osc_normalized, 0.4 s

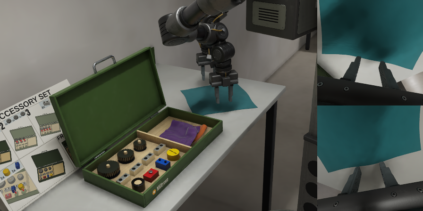R 573 -95 54, 3 -2 -100, 51 86 0, 44. L 357 36 54, -3 2 -100, -51 -86 0, 44. Base. Camera -640 1110 795, 72 -53 -46, -62 -78 -9

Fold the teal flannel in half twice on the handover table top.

[0.017, 0.029, -0.140, 0.016, 0.029, 0.037, 0.19, -0.001, 0.003, -0.136, -0.024, -0.030, 0.030, 0.20, 0.000, 0.000, 0.000]
